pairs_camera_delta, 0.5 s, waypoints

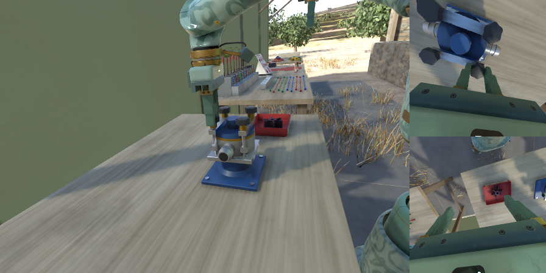R 382 -408 772, 11 93 36, -41 37 -84, 110. L 19 -43 505, 11 93 36, -29 38 -88, 29. Base. Camera 309, -11 -93 -36

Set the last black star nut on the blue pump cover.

R: position x=+0 y=+0 z=-1 rotation rx=+0.0 ry=+0.0 rz=-0.1 | L: position x=+0 y=+0 z=+0 rotation rx=-4.8 ry=-40.9 rz=-15.9 grip=+14 | base forward=+0 left=+0 turn_left=+0.0
